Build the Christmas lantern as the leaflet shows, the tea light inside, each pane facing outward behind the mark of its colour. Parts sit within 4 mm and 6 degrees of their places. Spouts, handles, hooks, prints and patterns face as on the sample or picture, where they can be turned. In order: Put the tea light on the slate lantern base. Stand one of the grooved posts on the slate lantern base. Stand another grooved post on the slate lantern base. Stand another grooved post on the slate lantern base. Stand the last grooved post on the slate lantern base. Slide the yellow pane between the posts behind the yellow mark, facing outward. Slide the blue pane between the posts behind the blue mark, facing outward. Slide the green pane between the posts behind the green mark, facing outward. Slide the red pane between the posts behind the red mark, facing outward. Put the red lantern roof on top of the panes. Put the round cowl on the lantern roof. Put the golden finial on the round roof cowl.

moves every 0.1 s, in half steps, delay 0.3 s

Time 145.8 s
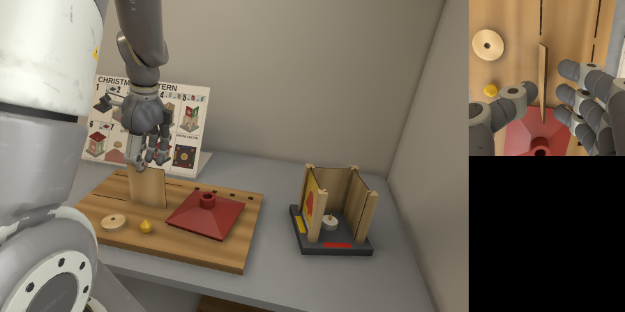C528 R448596419489598513524490597020t500477676i530520678m500521679r470520678e471463336

hold
Rt500501500m500498499r500499500
R500502500t500505500i500495500m500494499r500495500
Rm500494500
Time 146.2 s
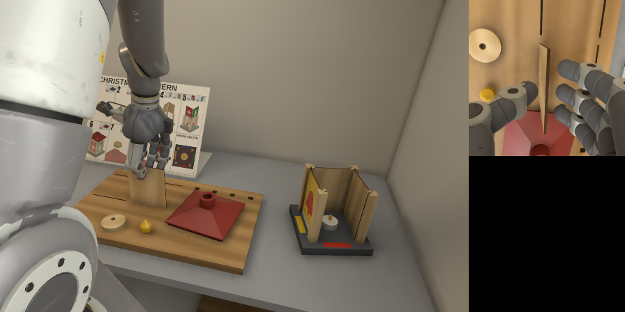C528 R448600419489598514524489597020t500477676i530520678m500521679r470520678e472465339

Rt500505500r500495500
R501502498t500505500i500495500m500495500r500494500
Rt500505500i500495500m500495500r500495500
R500502500t500505500m500494500r500494500
R500502500t500505500i500495500m500495500r500494500
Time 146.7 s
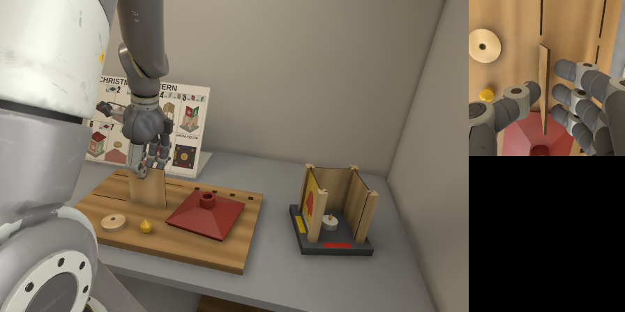C528 R448601419489598514524489597012t500481676i530517678m500516678r470517678e472465339

R500500500t500505500i500495500m500495500
R500484500t500500499i500495500m500499500r500499500
R500468500500502500500t500509495i500497498m500495497r500495497
R504456498500504500500t500518491i500493496m500490495r500490495
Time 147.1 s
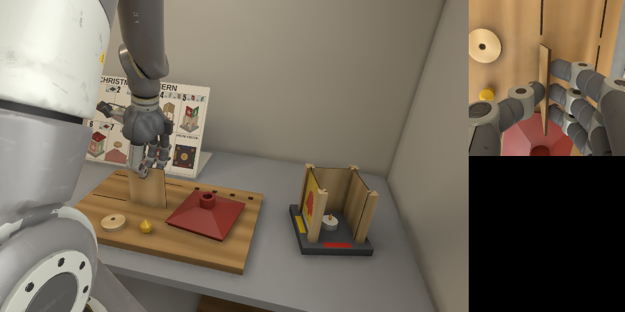C528 R448601419489598514524489597001t500486676i530511678m500510679r470510679e472465339

R509452497498506499500t500526487i500490495m500487494r500487494
R526448493496518500500t500524488i500489495
R543450489493530503500
R552458486493536503500
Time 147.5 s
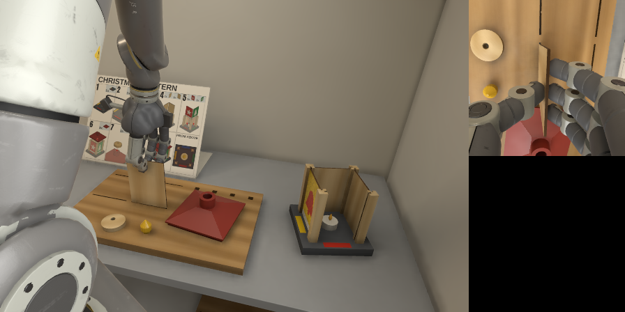C528 R448595419489598514525489596000t500487675i530509678m500509678r470508678e471463335

R553466484493536500500
R550472485493536500500
R552478486493536500500
R553480484494536501500
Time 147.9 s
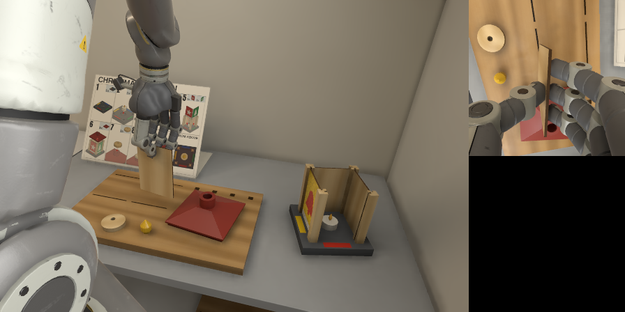C528 R457584416491599512544493590000t500488675i530509678m500509678r470508678e470459328

R553480484494538501500
R551480483494538498500
R552482486494536498500
R552482486494536498500
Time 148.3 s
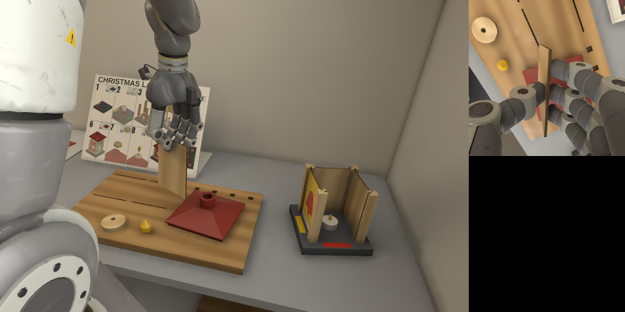C528 R468579413493599510567497574000t500488675i530509678m500509678r470508678e470457323

R553480484496536500500
R553480484496536500500
R553482484496536500500
R552482486495536497500
